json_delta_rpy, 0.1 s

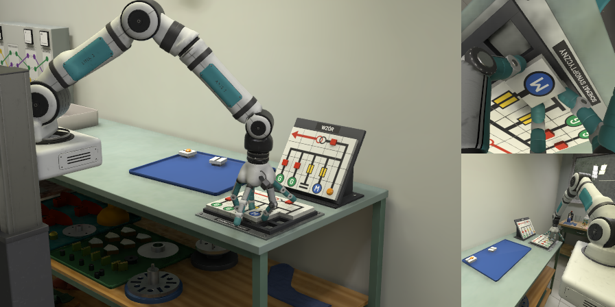R 425 -438 903, -1 7 -100, -3 100 7, 50, tips 0 -34 147, 112 -36 129, 18 27 146, -19 26 146, -118 -38 123. Base. Camera -882 -1652 1574, 68 68 -27, 70 -71 -1

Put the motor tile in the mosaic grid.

{"arm": {"middle": {"middle_x": -1.2, "middle_y": -0.3, "middle_z": -0.3}, "little": {"little_x": -1.0, "little_y": 0.1, "little_z": -0.9}}}
